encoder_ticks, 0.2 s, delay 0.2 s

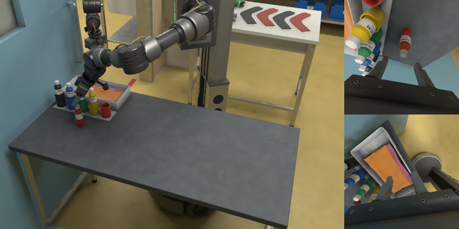R joints 97 17 -111 103 -70 3 49, 494 -130 202, 0 0 -100, -81 -58 0, 46. L joints 83 32 -105 94 -46 -23 119, 629 167 159, 45 -22 -87, 44 90 0, 66. Torso joints 866. Base. Camera 614 1632 1142, -23 -76 -61, -96 28 1
3152,2243,787,3220,1249,2077,2610,46,2995,2408,855,3120,1528,1781,3401,66,866,0,0,2048

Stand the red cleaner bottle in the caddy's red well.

3152,2243,787,3220,1249,2078,2610,46,2940,2388,836,3049,1598,1783,3338,63,866,0,0,2048
